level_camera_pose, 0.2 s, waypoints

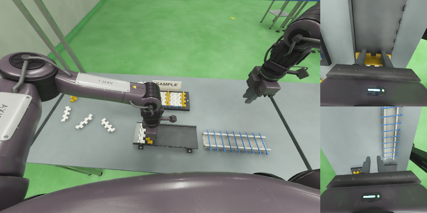R 365 417 327, 0 100 0, -9 0 -100, 19. L -34 604 250, 0 100 -1, -7 -1 -100, 44. Base. Camera 664, 0 83 56, 100 0 0
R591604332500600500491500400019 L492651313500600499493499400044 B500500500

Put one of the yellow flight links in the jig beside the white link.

L490651313500600499493499400034
